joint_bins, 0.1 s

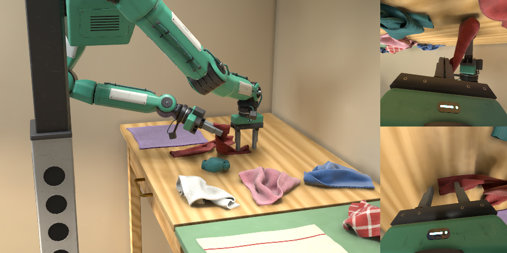R joints 42 -8 -67 43 36 -74 138, 573 77 162, -1 -2 -100, -100 -4 1, 54. L joints -24 -6 -16 101 21 -17 135, 451 27 245, 83 -38 -41, 47 87 15, 2. Torso joints 886. Base. Camera -136 -1748 846, 25 92 -30, 97 -26 0

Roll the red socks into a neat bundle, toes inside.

128 127 128 126 128 129 127 125 128 128 128 128 128 128 128 0 128 128 128 128
